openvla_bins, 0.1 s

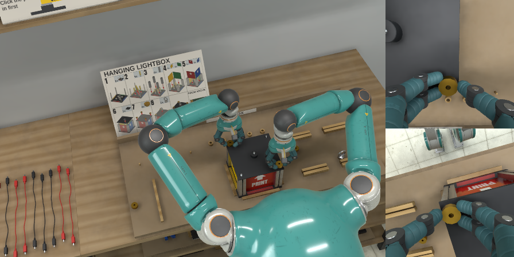R 309 122 1662, 8 63 77, -100 7 4, 18, tips 0 -18 145, 12 17 146, -12 18 147. L 137 51 1738, 8 63 77, -98 18 -4, 18, tips 0 18 145, 12 -17 146, -12 -17 146. Base. Camera 1549, -8 -63 -77

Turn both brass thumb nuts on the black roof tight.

128 129 128 131 152 159 4 128 128 128 128 128 128 128 128 128 128 128 128 131 153 159 3 128 127 127 128 129 128 128 129 127 128 128 128
